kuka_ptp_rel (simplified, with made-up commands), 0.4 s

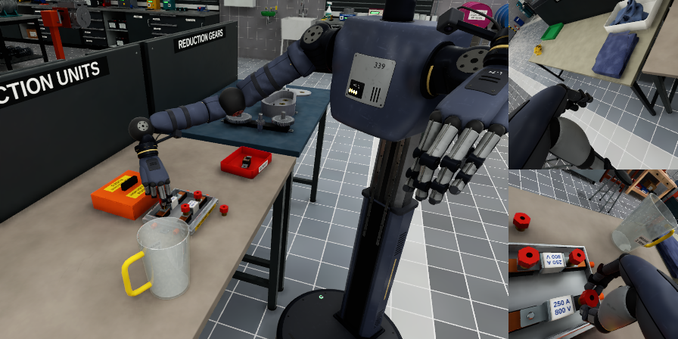R joints 42 36 -31 53 83 -84 -89, 568 -329 64, 0 -1 -100, 10 100 -1, 20, tips 16 29 124, 24 64 125, 6 64 124, -10 43 56, -22 42 51. L joints 49 75 -11 122 78 -100 34, 438 371 447, 0 0 -100, -100 0 0, 96, tips 15 12 123, 21 -106 124, 4 -106 125, -13 -107 122, -28 -104 102. Torso joints 896. Base. Camera 864 549 659, -51 -71 -48, -82 58 2

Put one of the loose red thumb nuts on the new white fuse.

R: PTP_REL {A1 -18.23, A2 2.67, A3 11.15, A4 25.44, A5 -21.65, A6 20.50, A7 53.42}
R: GRIP(5.2)
L: PTP_REL {A1 -0.37, A2 0.16, A3 0.14, A4 -0.09, A5 0.01, A6 0.30, A7 -0.14}
